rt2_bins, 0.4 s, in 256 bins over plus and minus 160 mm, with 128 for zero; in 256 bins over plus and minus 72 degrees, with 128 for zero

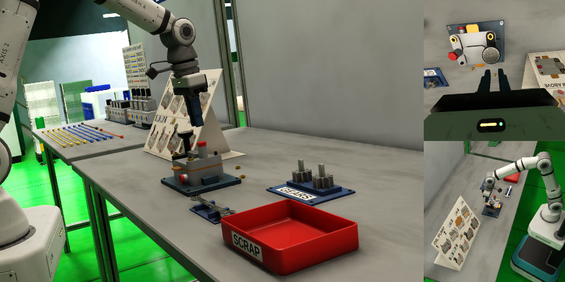R 526 249 146, 8 3 -100, -26 96 0, 17. Camera 355 -971 301, 16 97 -17, 97 -18 -13

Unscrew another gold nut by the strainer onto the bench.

0 75 115 129 129 123 127 216
